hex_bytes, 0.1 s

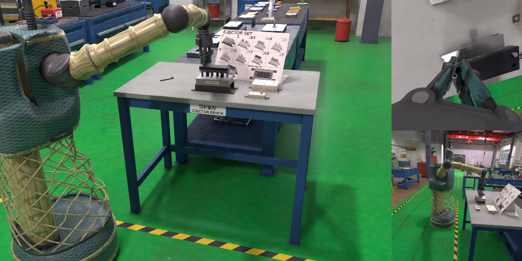R 41 549 2082, 5 100 3, 58 0 -82, 11. Base. Camera 706, -1 42 91, 100 3 0

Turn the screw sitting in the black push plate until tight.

800800800800800800FF4800800800
